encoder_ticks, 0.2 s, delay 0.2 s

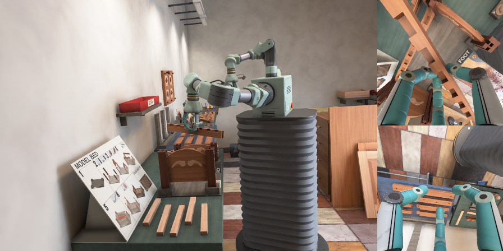R joints -15 132 27 118 -78 93 101, 363 -321 341, 0 0 -100, 0 100 0, 52, tips 0 -34 147, 29 17 147, -30 17 147. L joints 125 82 -108 129 -121 119 -90, 340 395 233, 9 1 -100, -11 -99 -2, 13, tips 0 20 146, 6 -10 142, -5 -10 143. Torso joints 353. Base. Camera -304 1671 506, 46 -87 -17, -89 -45 -8
1881,3553,2358,3386,1160,3106,3199,52,0,-34,147,29,17,147,-30,17,147,3470,2979,817,3518,675,3408,1023,13,0,20,146,6,-10,142,-5,-10,143,353,0,0,2048

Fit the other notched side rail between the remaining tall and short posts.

1881,3553,2358,3385,1160,3106,3199,52,0,-34,147,30,17,147,-30,17,147,3523,3060,829,3559,638,3557,549,0,0,-1,135,-7,4,131,9,5,130,353,0,0,2048
